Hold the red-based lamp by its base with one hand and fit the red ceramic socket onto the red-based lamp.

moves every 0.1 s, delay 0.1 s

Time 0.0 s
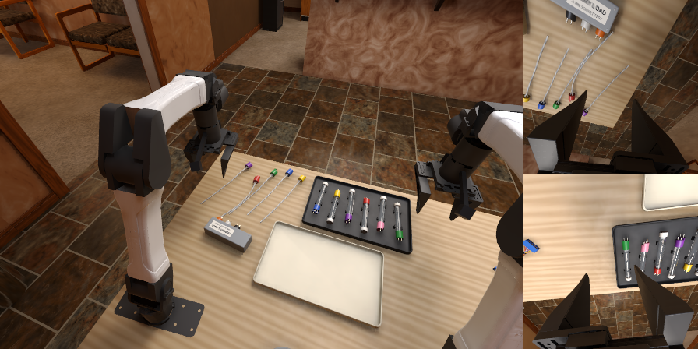C545 R606631346500600501403499526075 L462631383501600500403501525075

hold
R497501508501500500500 L505501506501500500500
R492502521502500499500 L514503514502501500500
R484505537504501498500 L526506526505501500500
R475508551505502497463 L539509536507501500463
R467513557506503497500 L548513541508501499500
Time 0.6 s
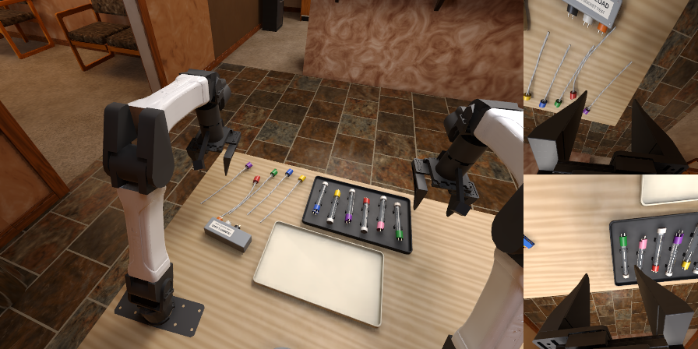C545 R603632353500600504403499524073 L467632387501600502404501527064

R462517559507504497500 L554517543509500499500
R459524556507504497500 L555524539510500498500
R457532552507504497500 L554531534509499498500
R461536545507505498500 L547535528508499498500
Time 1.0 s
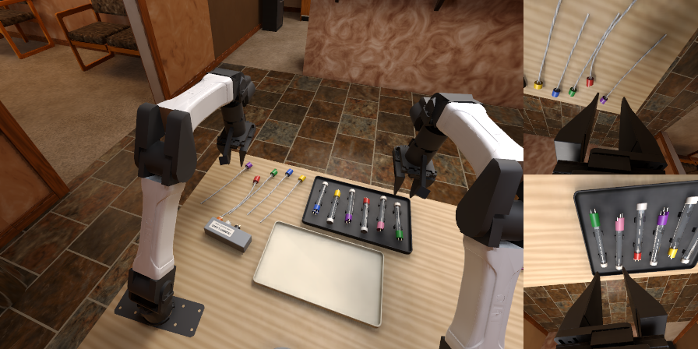C545 R591637370502599510403500524038 L482637398503600509405500530038

R469536537507505498500 L539535524507498498500
R480528527 L527527519507498499500
R490517520 L516518513505498499500
hold
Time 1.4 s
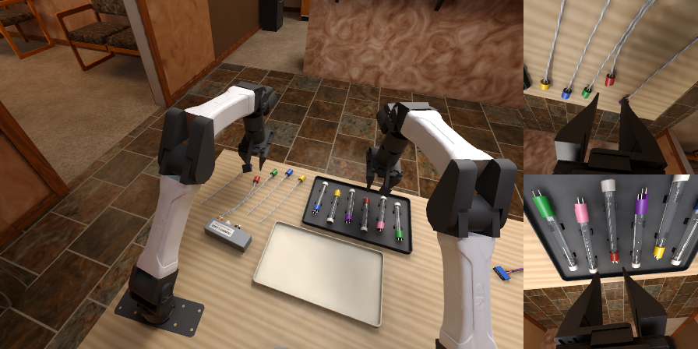C545 R582647379504599514403500526038 L494646403505599514405501531038

hold
hold
R501502503
hold
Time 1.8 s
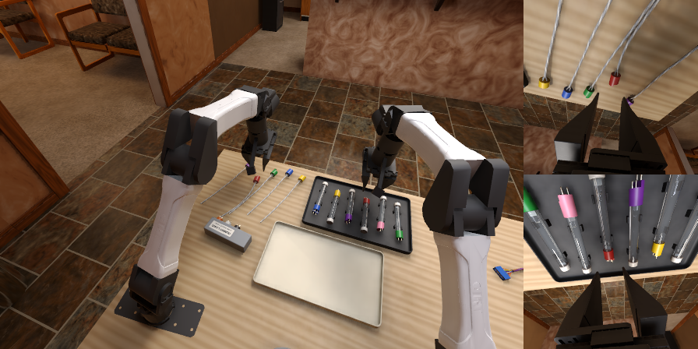C545 R581648381504599516404500527038 L495647405506599516405501530038

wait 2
R500503500500502497500 L498505500500499500500
R500504497499503495500 L497508498499499499500
R500505495498504491500 L496511495497500498500
R500505493497505488500 L497511495497500496500
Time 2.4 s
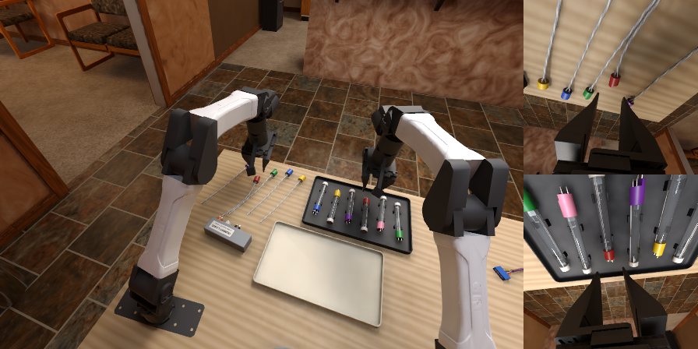C545 R581649380506599515404502527038 L494649404505599515404501530038

R500505492497505485500 L499513495497501495500
R501507490496506483500 L500514496498501495500
R502510489496506483500 L501517498
R504513490497506483500 L502517501
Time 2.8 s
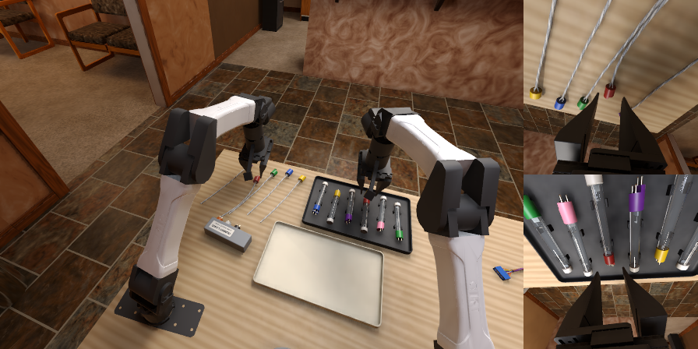C545 R579650379518597513405514529038 L492654401507599510404504529038

R505517492498506486500 L502516503
R505520495500505490500 L503513505
R504517499
hold
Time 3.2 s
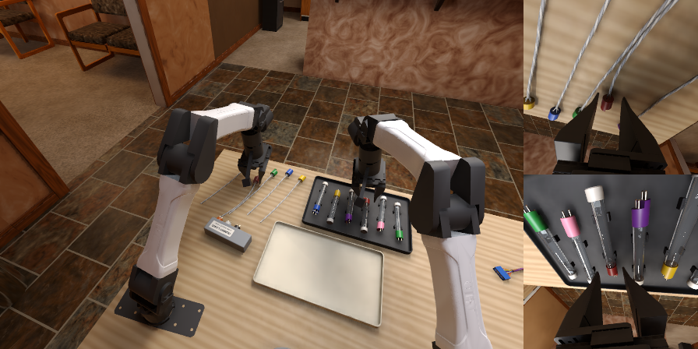C545 R579655375530595508409526532038 L492659401508599509404505529038

R502504506
L502500503
hold
hold
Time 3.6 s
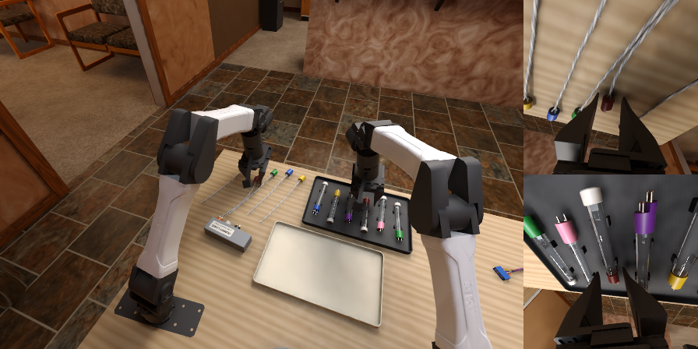C545 R580657376532594509410527533038 L492659402509599511404505529038

hold
R502502503502500499493 L503499500499501498493
R502504504502498498500 L504499499497502498500
R502504505
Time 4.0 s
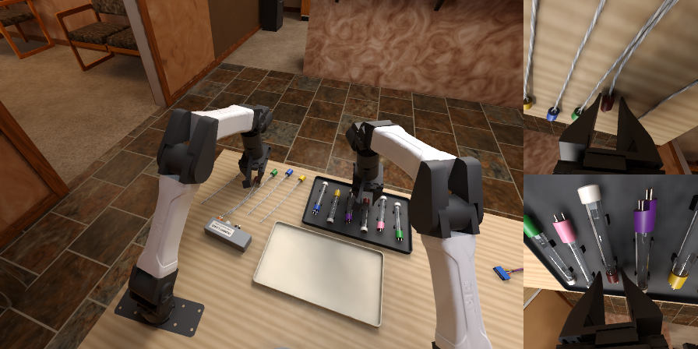C545 R580657376532594510410527533031 L493659402509599511404506529031

R502503506502497498500 L503500497496502498500
hold
hold
hold
